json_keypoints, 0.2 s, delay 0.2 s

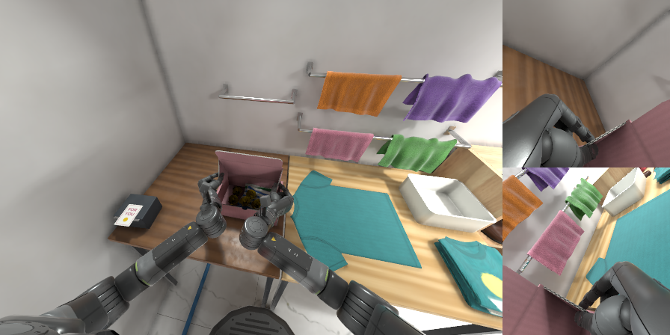R 519 -26 929, 97 19 -14, 17 -97 -15, 0, tips 15 39 125, 16 54 126, 7 45 63, -11 43 56, -22 42 51. L 541 205 934, 94 -31 -14, -29 -95 15, 0, tips 16 -38 124, 17 -53 126, 6 -45 63, -10 -43 56, -22 -41 51. Base. Head 8 42. Camera 81 14 1425, 72 10 -68, 14 -99 0
{"right": {"points": [402.8, -48.3, 946.4, 517.7, -15.9, 930.8, 521.1, -35.4, 927.8], "thumb": [15.1, 39.0, 124.7], "index": [16.1, 54.4, 126.0], "middle": [6.6, 45.3, 62.5], "ring": [-10.5, 42.9, 55.8], "little": [-22.3, 42.2, 50.6]}, "left": {"points": [428.2, 242.3, 951.3, 538.2, 195.7, 935.5, 543.9, 214.7, 932.4], "thumb": [15.9, -38.1, 124.4], "index": [17.1, -52.6, 125.9], "middle": [6.0, -44.6, 63.2], "ring": [-10.2, -43.0, 56.1], "little": [-21.9, -41.4, 51.3]}, "base": [0.0, 0.0, 0.000], "head": [0.140, 0.735]}

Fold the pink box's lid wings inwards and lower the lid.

{"right": {"points": [401.1, -52.6, 936.7, 514.1, -15.2, 918.5, 518.3, -34.6, 915.6], "thumb": [15.9, 49.3, 121.6], "index": [19.1, 39.5, 121.0], "middle": [6.6, 45.4, 62.4], "ring": [-10.3, 43.1, 56.0], "little": [-21.8, 42.2, 50.5]}, "left": {"points": [424.2, 241.3, 940.2, 533.7, 193.4, 925.3, 539.7, 212.3, 922.4], "thumb": [17.5, -50.1, 120.4], "index": [18.5, -40.8, 121.7], "middle": [6.0, -44.7, 63.1], "ring": [-10.3, -43.2, 55.7], "little": [-21.5, -41.4, 51.4]}, "base": [0.1, 0.0, 0.000]}
